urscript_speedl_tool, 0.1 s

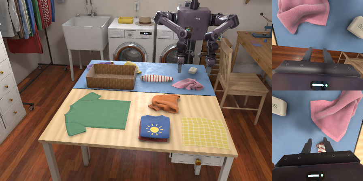R 344 781 1617, 0 100 0, -9 0 -100, 40. L 563 786 1587, 0 100 0, 9 0 100, 37. Base. Camera 870, 0 51 86, 100 0 0

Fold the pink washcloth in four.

speedl(in_tool([-0.003, 0.041, 0.002, 0.00, -0.05, -0.26]), a=5) # right
rq_move(162) # right
speedl(in_tool([0.037, 0.001, 0.002, 0.00, 0.00, 0.04]), a=5) # left
rq_move(168) # left
set_base([0.000, 0.000, 0.00])
